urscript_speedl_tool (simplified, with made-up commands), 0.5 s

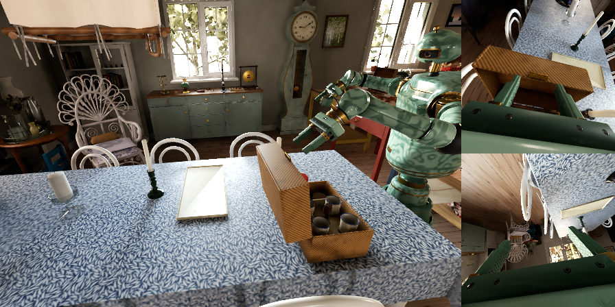R 552 325 1371, -76 64 5, -6 1 -100, 109. L 227 301 659, -77 64 -8, -12 -1 99, 66. Base. Camera 683, -1 44 90, 100 3 0

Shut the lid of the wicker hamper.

right: speedl(in_tool([0.000, 0.000, 0.000, 0.00, 0.00, 0.00]), a=5)
right: rq_move(1)
left: speedl(in_tool([0.000, 0.003, 0.072, 0.00, 0.00, 0.00]), a=5)
left: rq_move(101)
set_base([0.000, 0.000, 0.000])
